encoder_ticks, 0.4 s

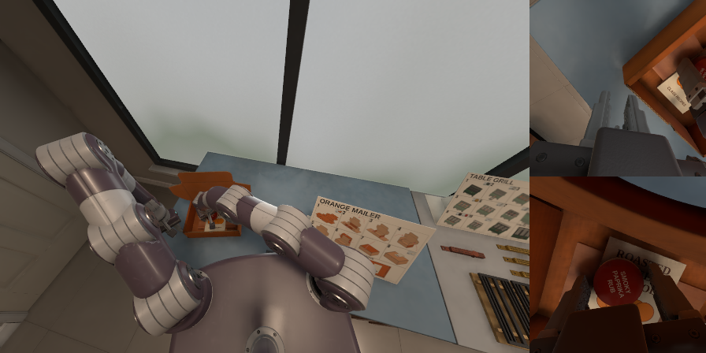R joints -51 74 18 48 -12 28 32, 434 231 37, 21 10 -97, 47 -88 1, 75. L joints 32 53 -11 134 -165 -6 164, 323 348 133, -1 -4 -100, 53 -85 3, 20. Torso joints 791. Base. Camera 17 -4 879, 60 -6 -80, -9 -100 0
1473,2888,2253,2591,1910,2372,2415,75,2415,2649,1926,3569,172,1975,3919,20,791,0,0,2048

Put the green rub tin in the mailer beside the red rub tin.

1474,2873,2259,2602,1909,2369,2415,75,2416,2650,1926,3568,171,1974,3919,20,791,0,0,2048
